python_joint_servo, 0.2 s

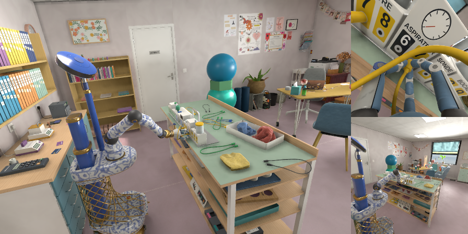R joints 44 48 47 118 -12 -41 51, 696 3 907, 94 19 -28, 25 -95 17, 11, tips 0 -13 145, 10 6 145, -14 8 145. Torso joints 445. Base. Camera 271 -1452 1660, 21 91 -36, 96 -25 -8
arm.servo_j([0.774, 0.843, 0.814, 2.054, -0.208, -0.713, 0.893])
arm.gripper.move(0.011)
arm.move_thumb(0.000, -0.013, 0.145)
arm.move_index(0.010, 0.006, 0.145)
arm.move_middle(-0.014, 0.008, 0.145)
torso.move(0.445)
base.move(0.000, 0.000, 0.000)

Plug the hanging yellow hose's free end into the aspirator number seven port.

arm.servo_j([0.626, 0.769, 0.685, 2.040, -0.089, -0.739, 0.708])
arm.gripper.move(0.018)
arm.move_thumb(0.000, 0.010, 0.130)
arm.move_index(-0.018, -0.011, 0.121)
arm.move_middle(0.017, -0.010, 0.121)
